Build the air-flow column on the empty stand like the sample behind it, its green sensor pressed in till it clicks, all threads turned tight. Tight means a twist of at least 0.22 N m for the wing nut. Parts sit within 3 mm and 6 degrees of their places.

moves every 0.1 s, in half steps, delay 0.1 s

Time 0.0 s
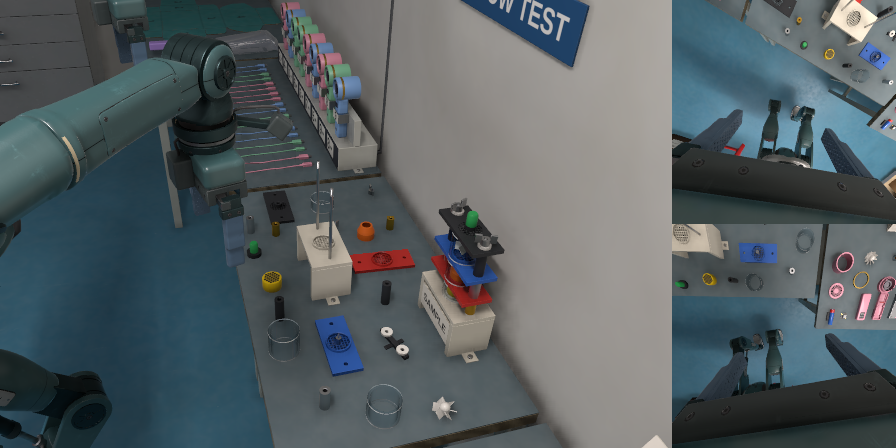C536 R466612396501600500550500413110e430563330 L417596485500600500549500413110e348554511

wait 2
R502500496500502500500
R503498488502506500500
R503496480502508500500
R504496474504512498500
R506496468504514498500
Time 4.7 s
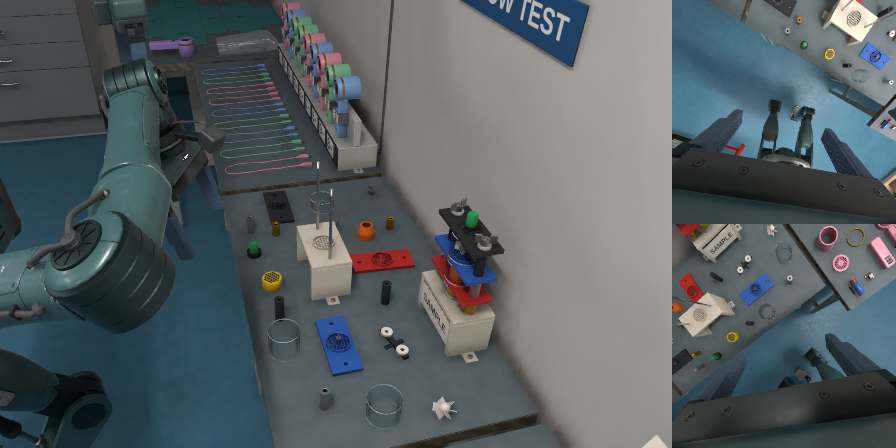C536 R456625417531595496484501401110e453584346 L417595485500600500549500413110e348555511

R502496500498502494500
hold
R500498500
R500498500500500500500
hold
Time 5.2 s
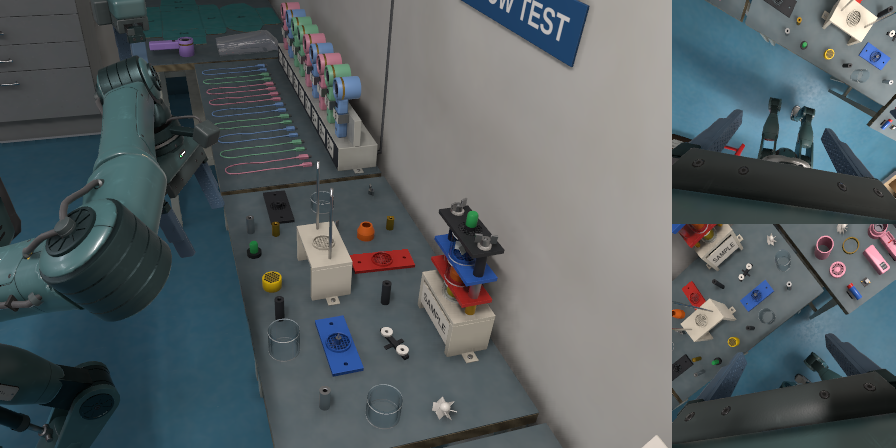C536 R456624417534594494483500402110e453582347 L417596485500600500549500413110e348555511

hold
hold
B506502497
B517504491
B529507485
B540510480
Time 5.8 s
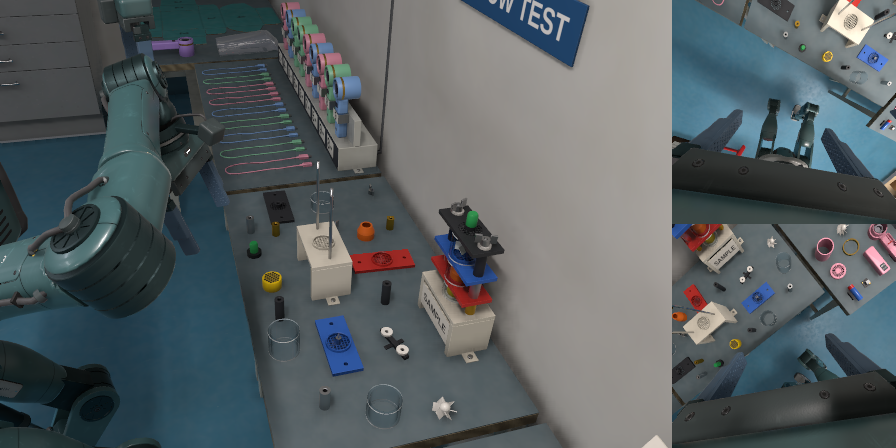C536 R461624419534594494480500402110e456582349 L424595488500600500547500412110e355555515

R502502500 B549512475
B556513471
B561514469
B564515468
B563515468
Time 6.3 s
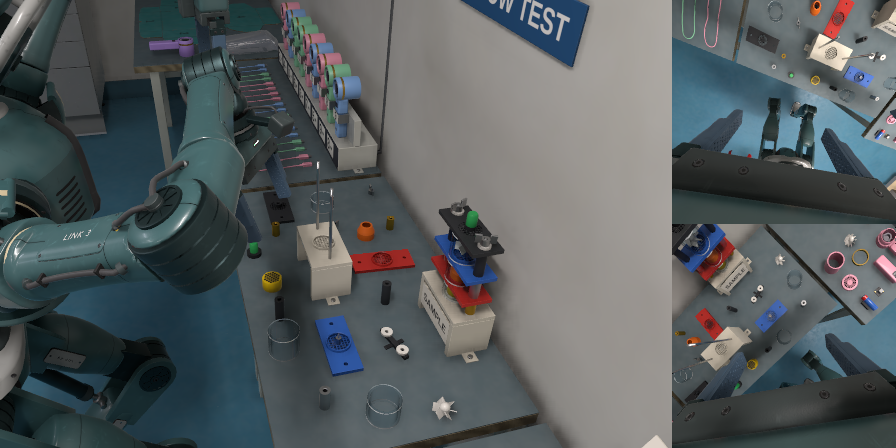C536 R482624426533594490471500404110e468582356 L451595499500600500539500408110e381555531

B560514469
B555513472
B548511475
B539509480
B529507485
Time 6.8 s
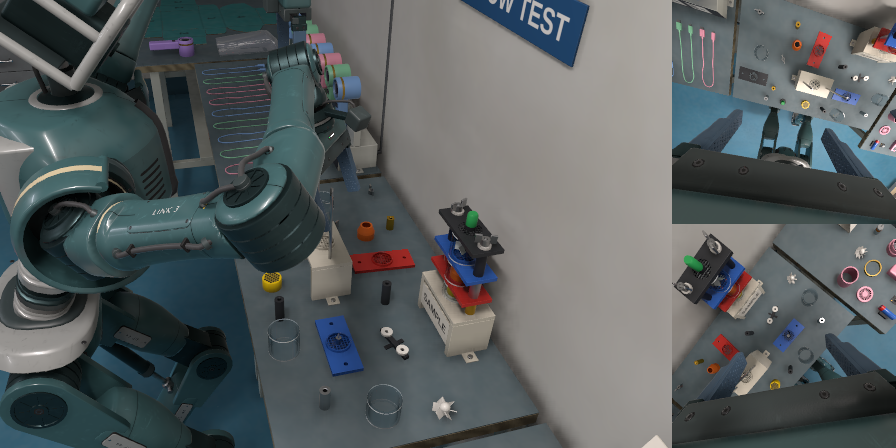C536 R508624432531594487460500408110e488582365 L486596508499600500528500404110e424555549

B517505491
hold
hold
hold
hold
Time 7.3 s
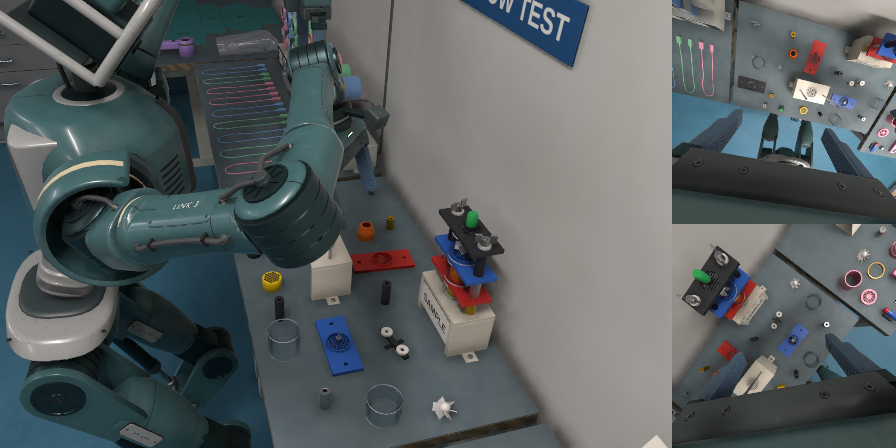C536 R511624433531594486459500409110e491582366 L490595509500600500526500404110e429555551

hold
hold
hold
R498510494500500502460 L498512500502496498460
R493522486502502506460 L496526502504492496460
R488542475505504510460 L490548505508484494460
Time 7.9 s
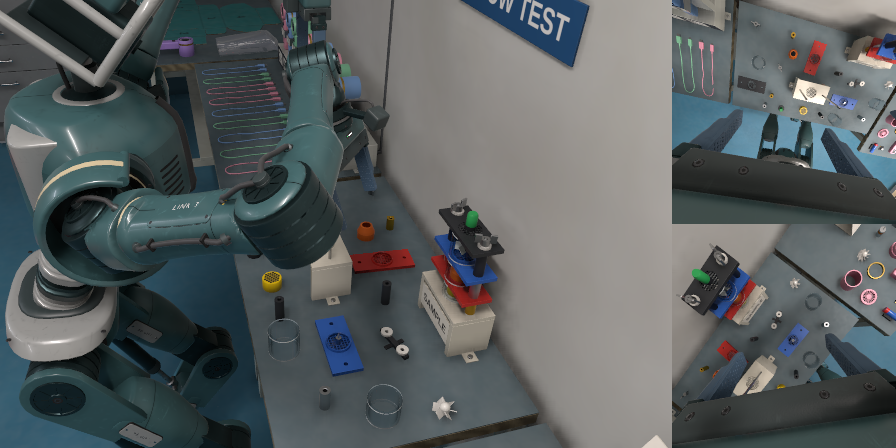C536 R511626432530594486459500409103e490584364 L490597509501600501528501404101e428555552

R484560465507504514460 L486570505511478489460
R479576455509504517468 L484590507513472487460e489510521
R475586447511506519500 L480600507515468485460e495510516
R475590445511506521500 L481606509515466485466e507512512
R475588445509506521500 L479604509515466485500e516512505
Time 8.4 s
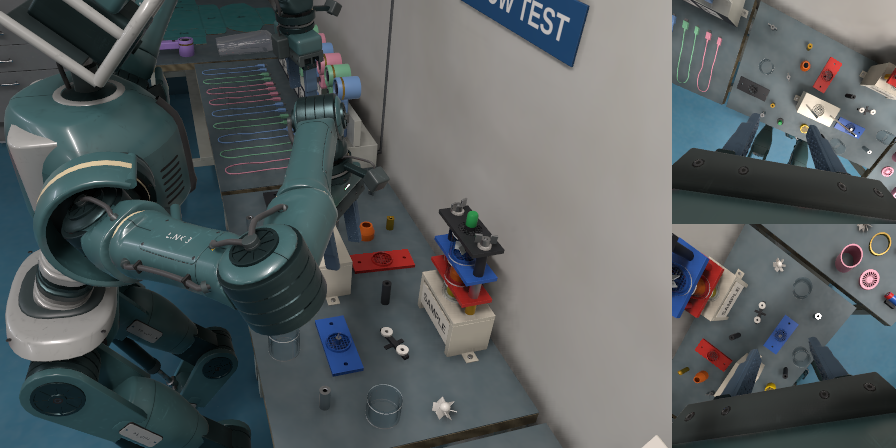C536 R506645421515599493455501411058e484598349 L485620511510598514551507414056e427557556

R477578451509506517500 L479604509515466485500
R479566459507506516500 L478604507517466483500
R486546471505504512500 L478604507517466483500
R493528482502502508500 L479604509515466485500e562512460
R498512492 L479604511515466485500e575524455
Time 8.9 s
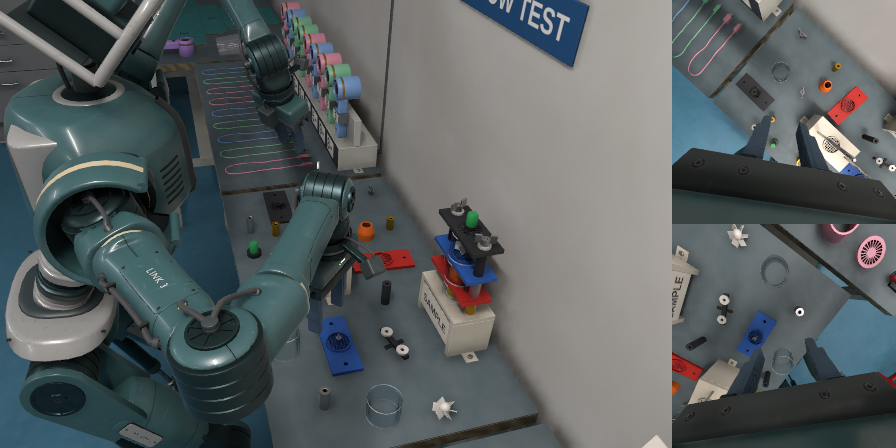C536 R500662410501600500451500413057e475608339 L479648513517593533576509435036e437558548

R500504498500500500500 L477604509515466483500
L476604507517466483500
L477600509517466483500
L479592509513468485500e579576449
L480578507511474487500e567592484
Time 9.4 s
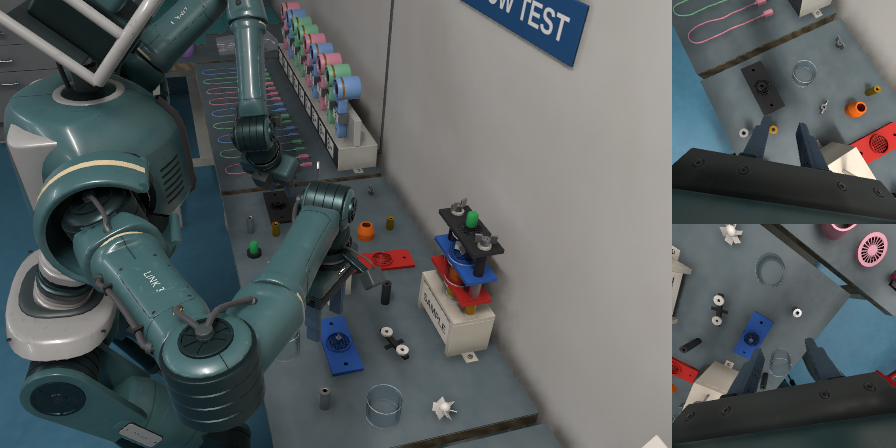C536 R500663409500600500451500413057e475608339 L473673515517585551592506460036e456567533

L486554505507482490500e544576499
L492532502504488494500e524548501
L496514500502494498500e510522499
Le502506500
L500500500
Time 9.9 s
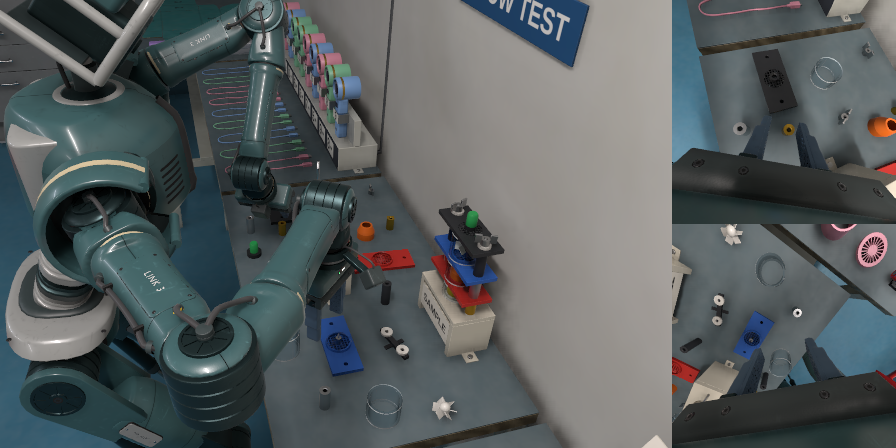C536 R500663409500600500451500413057e475608339 L470687516514580558597501475036e467583531

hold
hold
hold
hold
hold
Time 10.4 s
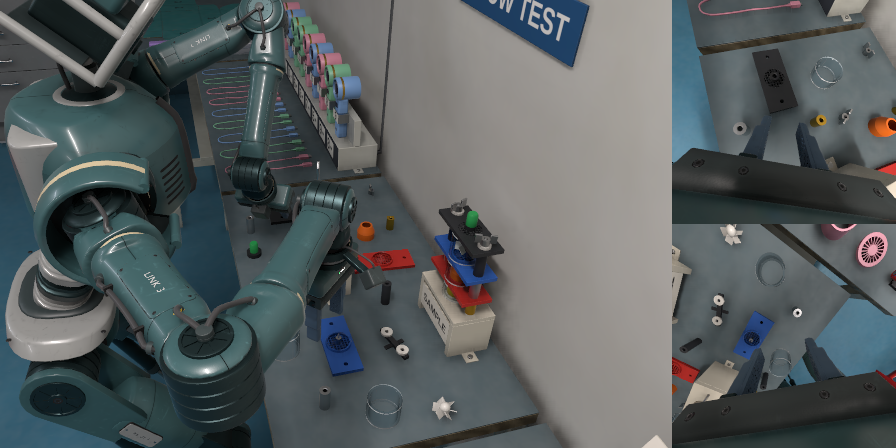C536 R500663409500600500451500413057e475608339 L470687516514580558597501475036e467583531

hold
L504500502500504500500e500506508
L508500502500508500500e501510516
L514500503500518500500e499516524
L520500505500526500500e496520534
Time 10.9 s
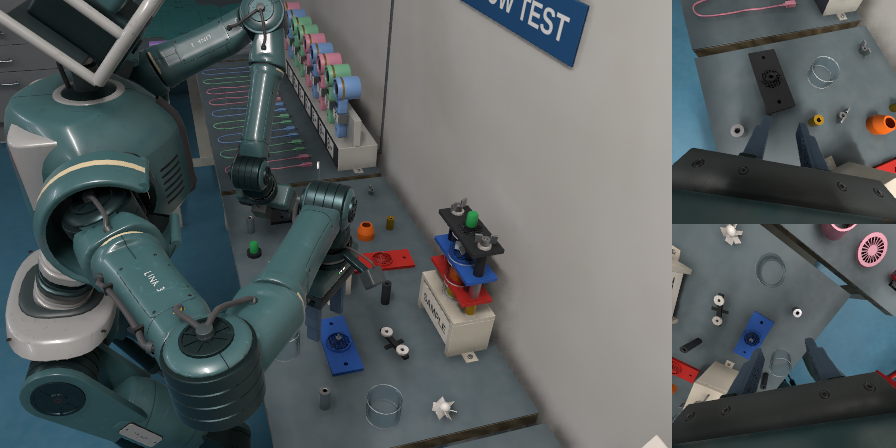C536 R500663409500600500451500413057e475608339 L471686517517580557596501471036e467584533

L526500506500534500500e491524547
L530500506500542500500e487526555
L532500506500544500500e482528563
L534500506500544500500e478528563
L534502504500544500500e474528562
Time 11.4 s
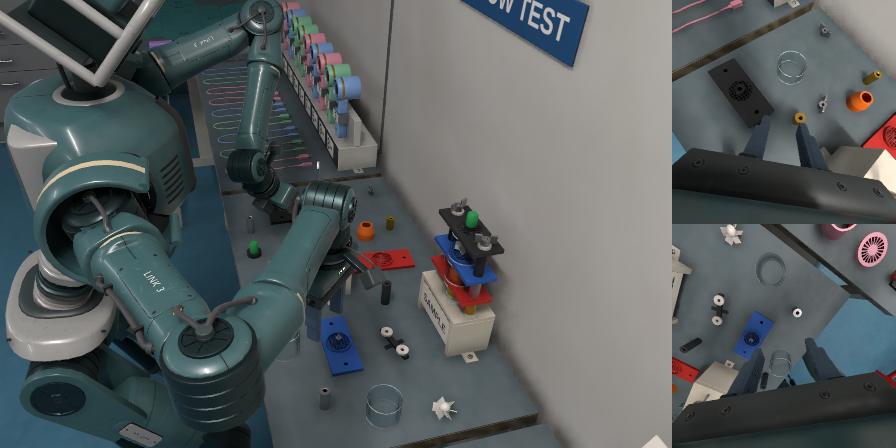C536 R500663409500600500451500413057e475608339 L479687518536580547579501439036e464590546

L532500504500544500500e468526562
L526500504498538500500e464526558
L522500503498530500500e467520550
L516500501500522500500e476516536
R500500500 L510500501500514500500e483512523
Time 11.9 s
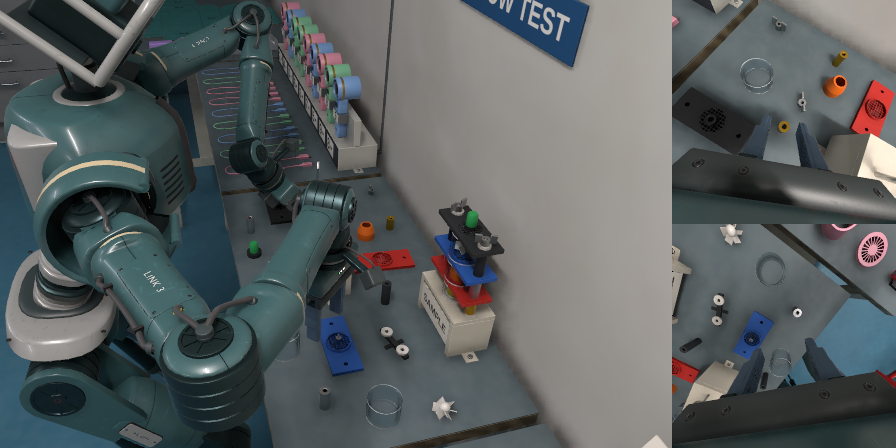C536 R500663409500600500451500413057e475608339 L487687519550581532554500416036e456597561

hold
hold
hold
Le498510502
hold
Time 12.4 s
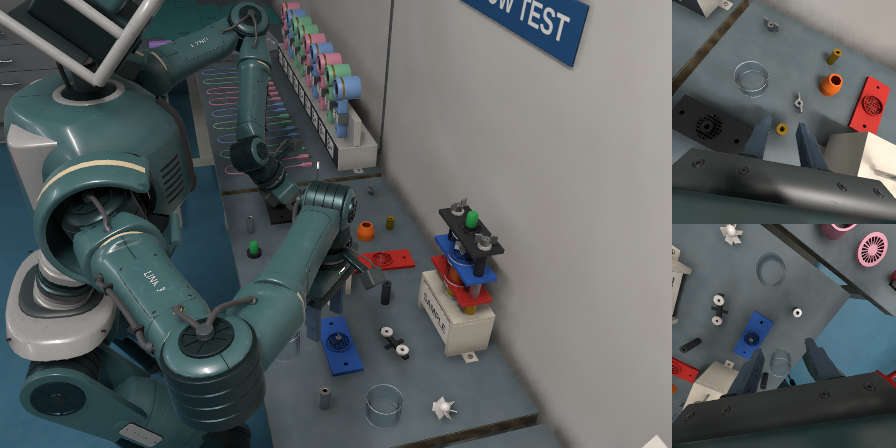C536 R500663409500600500451500413057e475608339 L487687519551581529550500414036e454599564

hold
hold
L502512500
L502526500e506526500
L500540500e504548506
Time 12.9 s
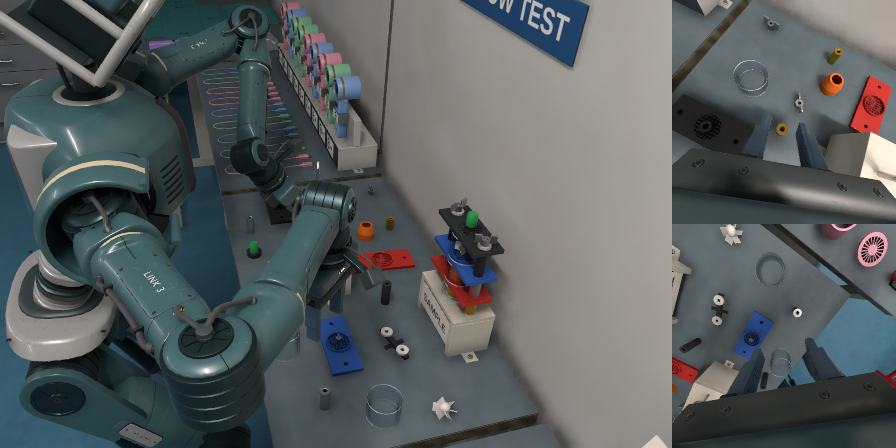C536 R500663409500600500451500413057e475608339 L488688519551581529550500414036e454600565

L500546502e500558508
L500540502e500544506
L500526500
L500512500
L500504500
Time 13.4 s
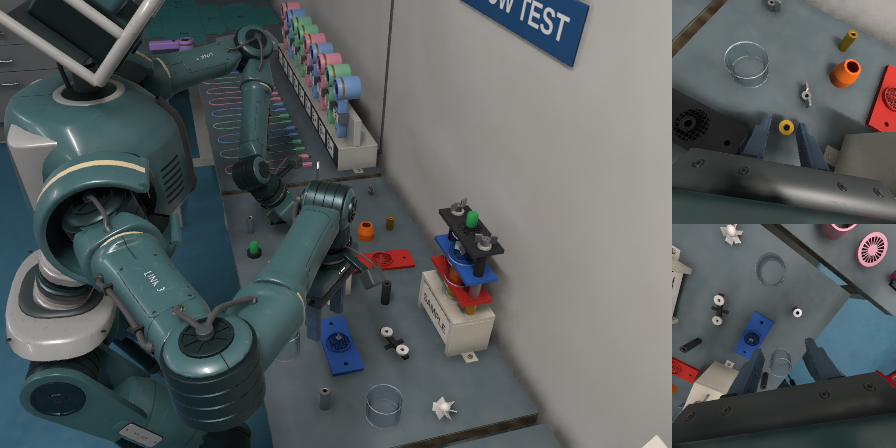C536 R500663409500600500451500413057e475608339 L488698519551581529550500414036e454611566

hold
hold
L500500500500500500464
hold
hold
hold
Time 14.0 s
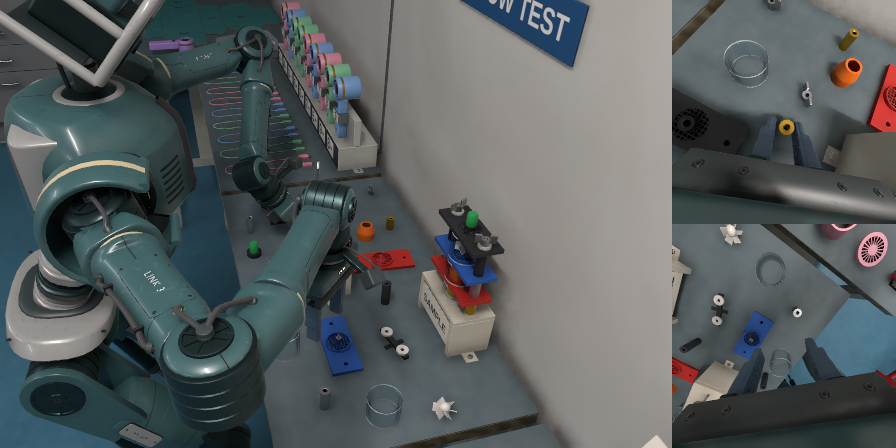C536 R500663409500600500451500413057e475608339 L488698519551581529550500414017e454612566

hold
hold
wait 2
L500482500
L500462498
L504436492500502500500
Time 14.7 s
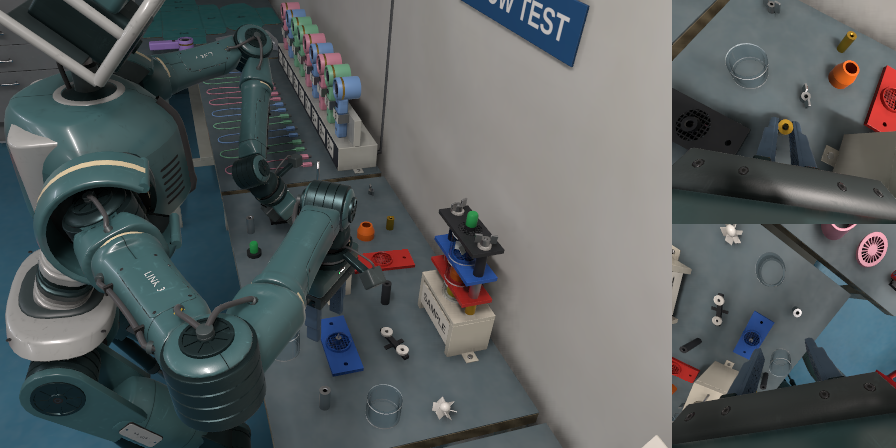C536 R500663409500600500451500413057e475608339 L488695519551581529550500414017e454611566

L505416484
L507406478502504500500
L507404476
L507404476500504500500
L507404476500504500500e481436491
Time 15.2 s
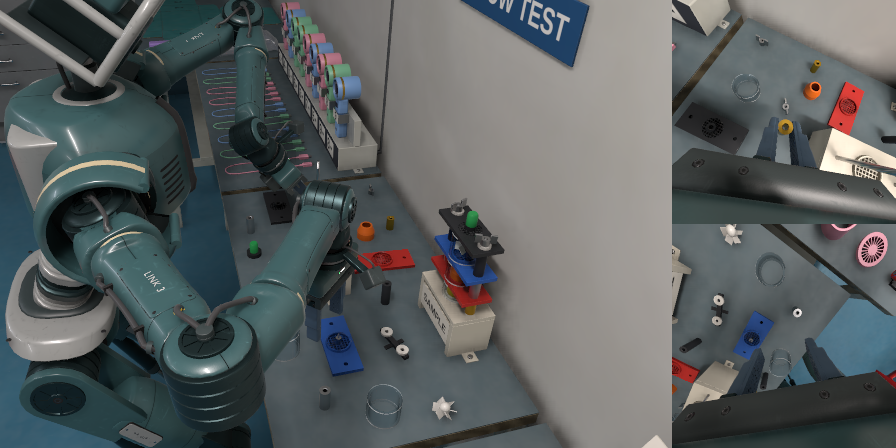C536 R500663409500600500451500413057e475608339 L489672514552581528548500412017e451597566

L507404476500504500500e479436489
L507404476500504500500
L509404475
L509404475500504498500
L508406473
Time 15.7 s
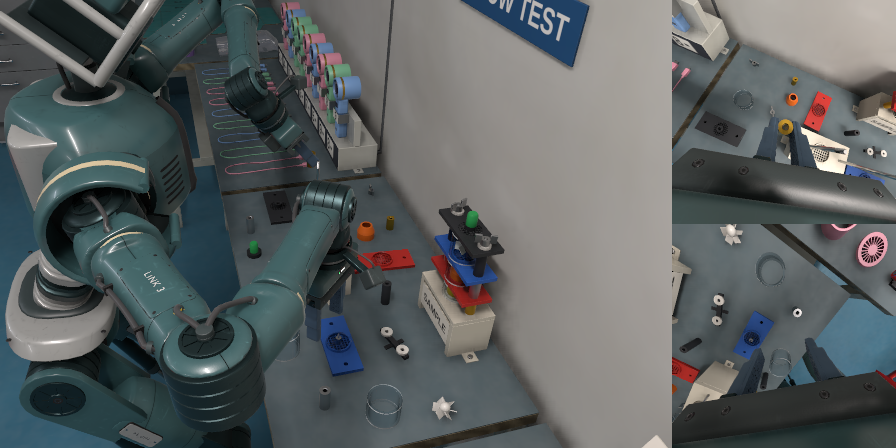C536 R500663409500600500451500413057e475608339 L491643507554580526544500410017e444578563

L508416471500504500500
L511452457
L515490443e535478446
L515514447e537486446
L512518459e530496460
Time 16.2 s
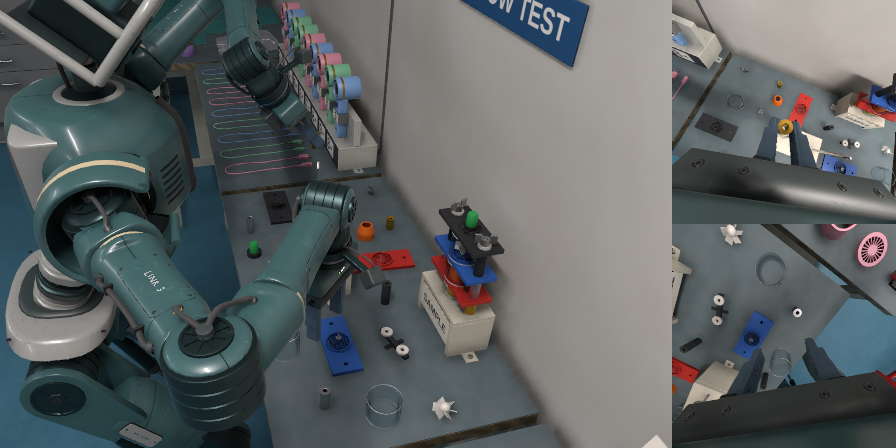C536 R500663409500600500451500413057e475608339 L494633496554580526543500410017e447572556

L507512480
L502504494
hold
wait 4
L500502500
L500506500
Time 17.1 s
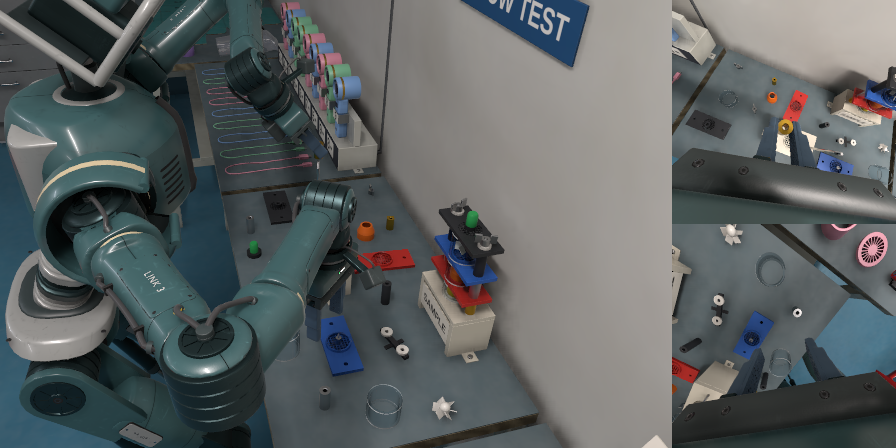C536 R500663409500600500451500413057e475608339 L495635492554580525543500409017e451572550

L500510500
L500512500
L500512500
L500510500
L500512500
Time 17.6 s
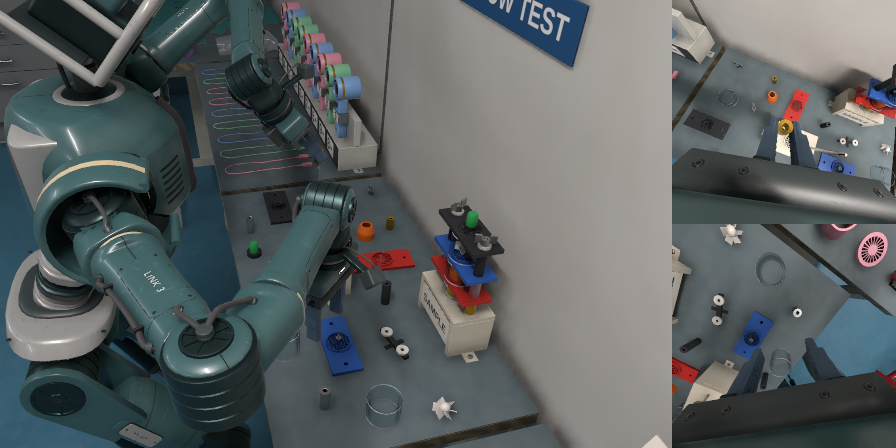C536 R500663409500600500451500413057e475608339 L495637492554580525542500409017e452573550

L500512500
L500512500
L500512500
L500510500
L500510500
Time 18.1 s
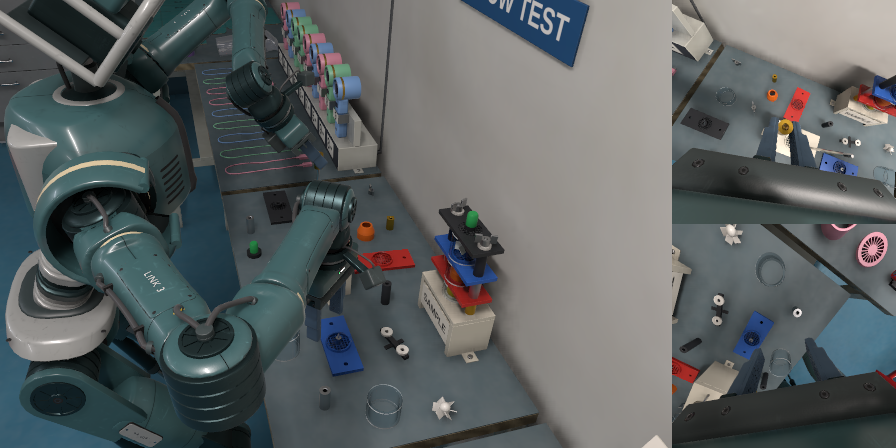C536 R500663409500600500451500413057e475608339 L495640492554580525542500409017e453574550

L500508500
L500508500
hold
hold
hold
L500516500
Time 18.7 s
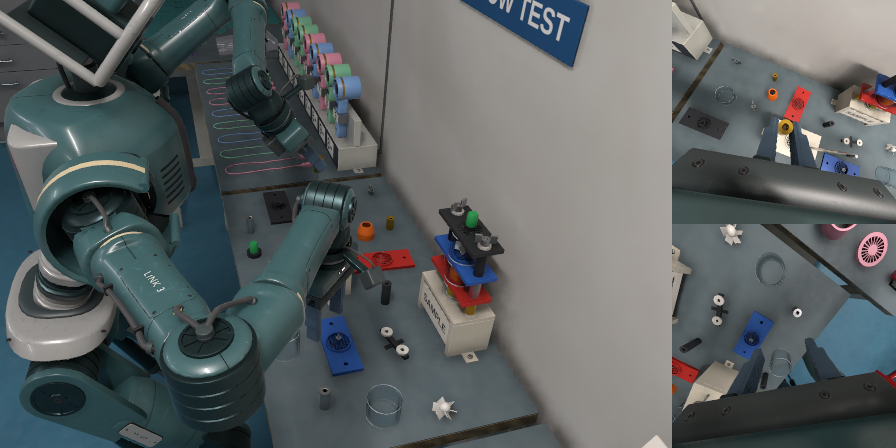C536 R500663409500600500451500413057e475608339 L495642492554580525542500409017e454575549

L500538500
L500562500
L500576500
L500586500
L500586500
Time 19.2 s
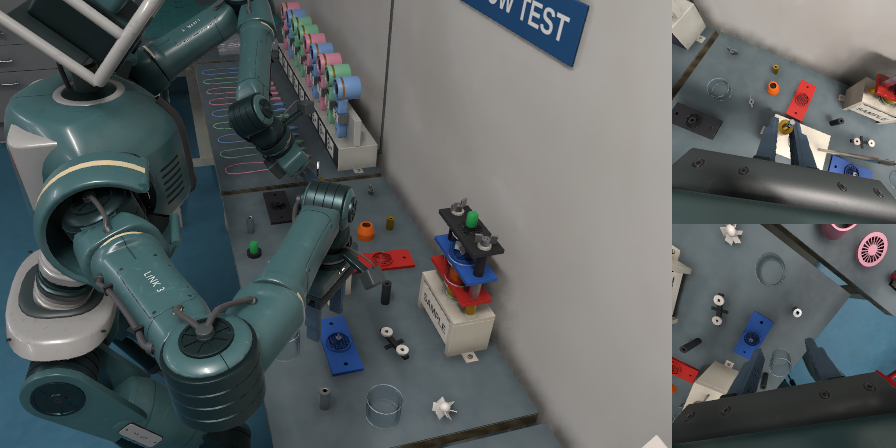C536 R500663409500600500451500413057e475608339 L495659492554580525543500410017e460583547

L500582500
L500574500
L500556500
L498536500e511518487
L498518500
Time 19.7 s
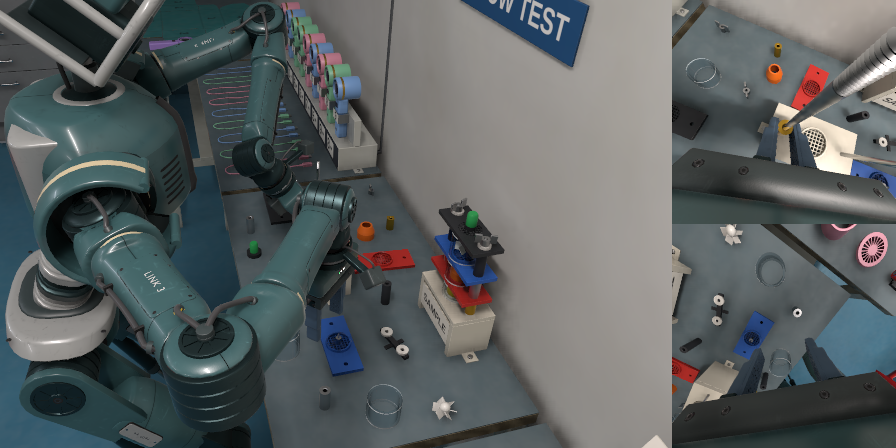C536 R500663409500600500451500413057e475608339 L495675492554581525543500409016e466593544

L500506500500500500512
hold
hold
hold
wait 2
L494490498
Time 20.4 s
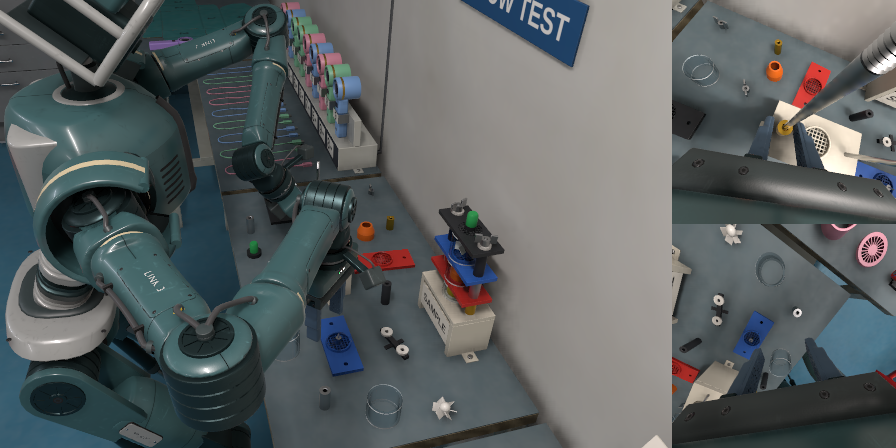C536 R500663409500600500451500413057e475608339 L495677492554580525543500409028e466593543

L486478493500500500507
L475462488
L469446486
L479422489
L494404496
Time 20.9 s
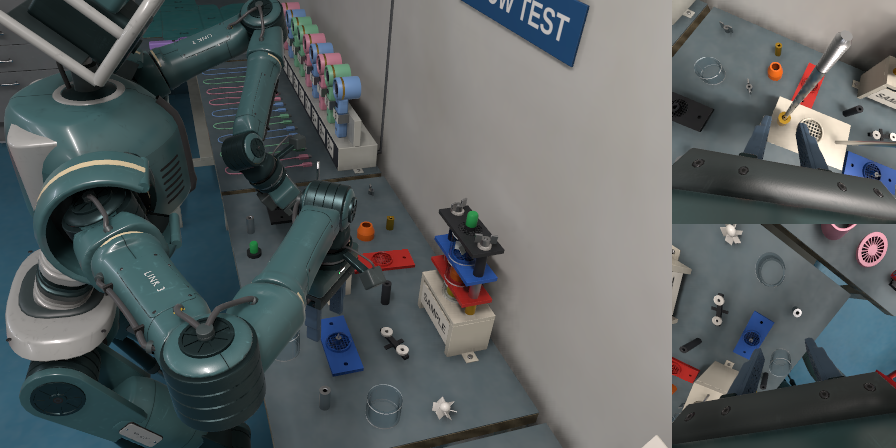C536 R500663409500600500451500413057e475608339 L490669490554580525542500409035e465589543

L500396500
L502398504
L515410509500502500500
L529426518500506500500
L548448533500510500500
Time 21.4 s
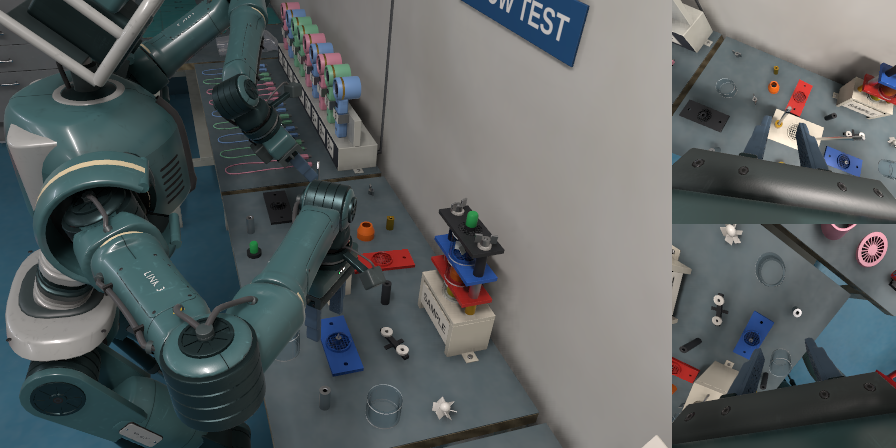C536 R500663409500600500451500413057e475608339 L490643490554580525542500409035e455575549

L565468546500512500500
L578484555500514500500e473520546
L582494557500514500500
L577508553502512498500
L569526548502510498500
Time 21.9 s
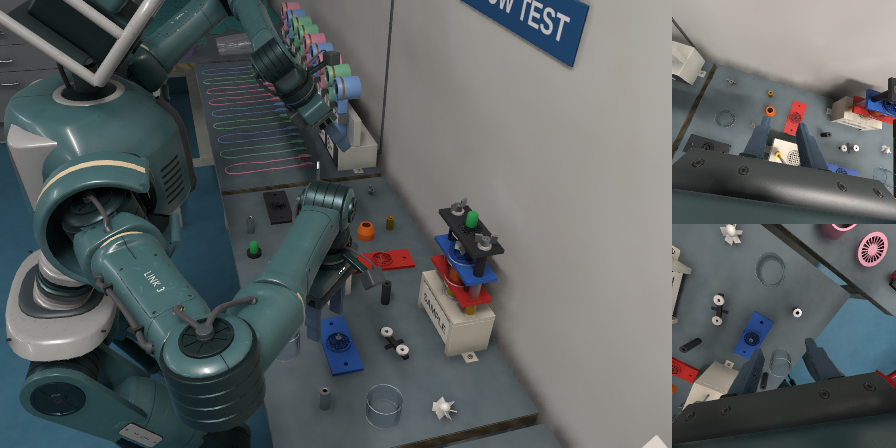C536 R500663409500600500451500413057e475608339 L508634502556581518531500405035e447579561

L557552541500508500500
L546574535
L540586528
L536592526
L534596524e518546501
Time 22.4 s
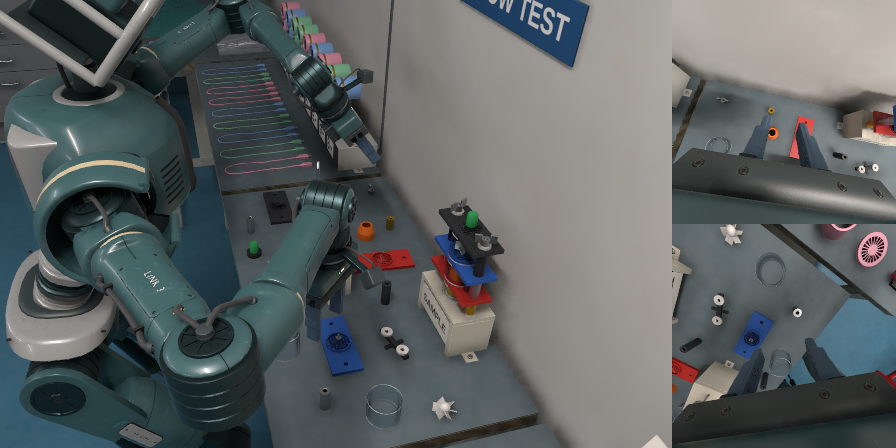C536 R500663409500600500451500413057e475608339 L524652514557580515526500403035e450593566

L536596526e520546497
L536594526e520548495
L534592526
L529584522
L525570518
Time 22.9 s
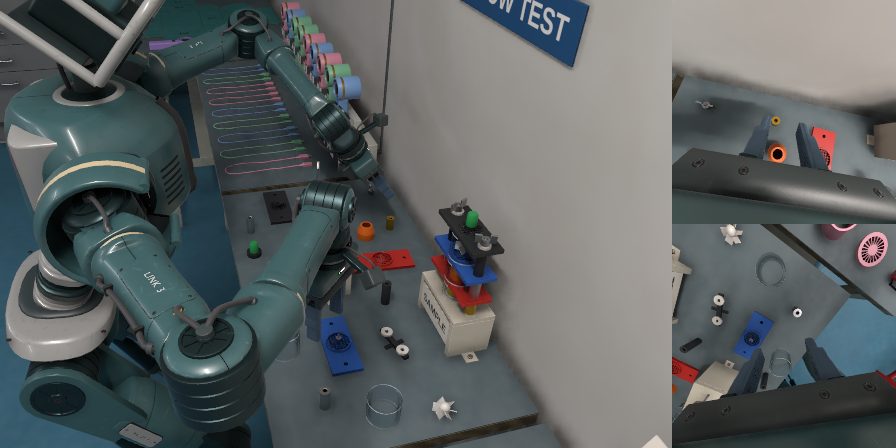C536 R500663409500600500451500413057e475608339 L532675520557580515526500403035e454603565

L519548513
L511528509
L504512504
hold
hold
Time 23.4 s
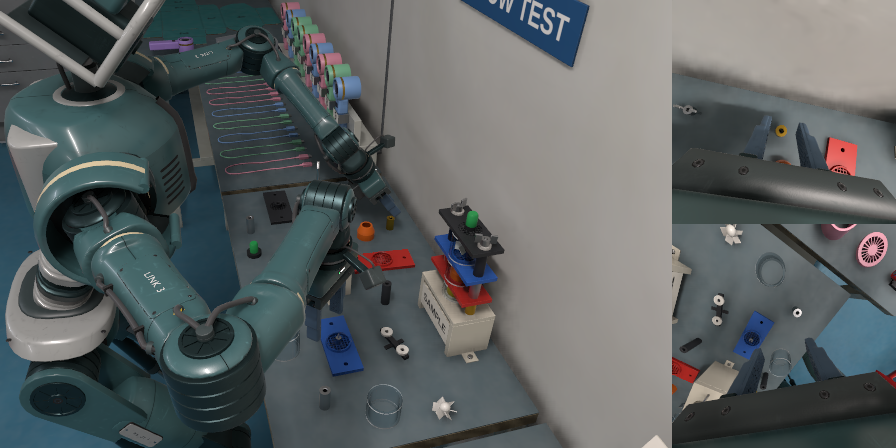C536 R500663409500600500451500413057e475608339 L537687523557580515526499403035e457610563

hold
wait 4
L500512500
L500526500
L500540500
L500546500
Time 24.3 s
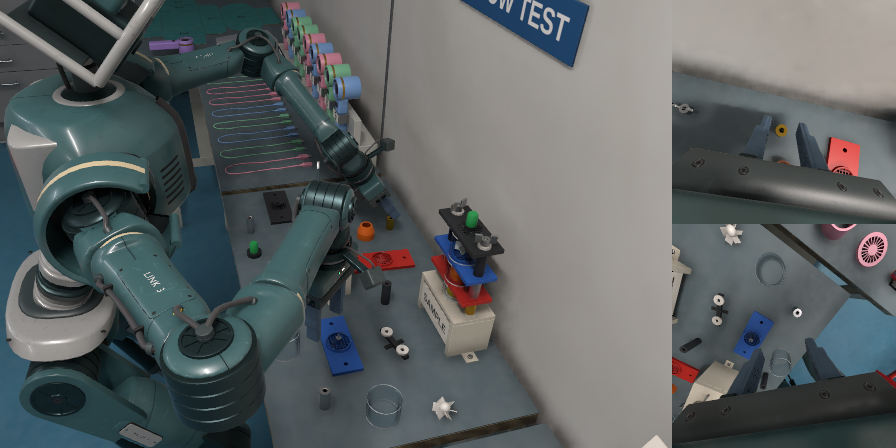C536 R500663409500600500451500413057e475608339 L537690523558580515526499403035e457613563

L500540500
L500526502
hold
L498504500
hold
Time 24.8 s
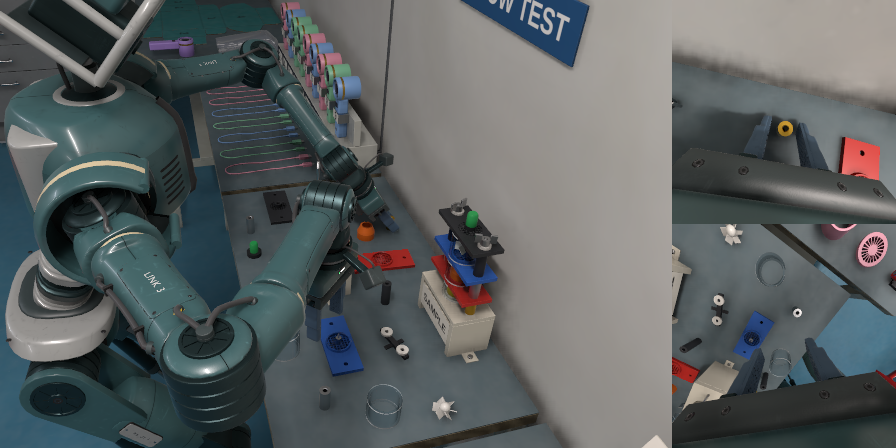C536 R500663409500600500451500413057e475608339 L537698523558580515526499403035e458617562

L500500500
L500498500500500500464
hold
L500500500
hold
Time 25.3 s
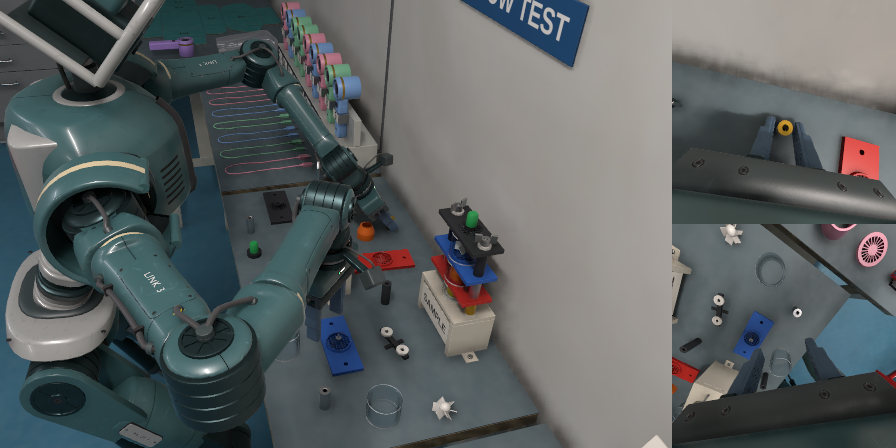C536 R500663409500600500451500413057e475608339 L537698523558580515526499403017e458617562

hold
hold
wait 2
L500482500
L500460498
L496430492
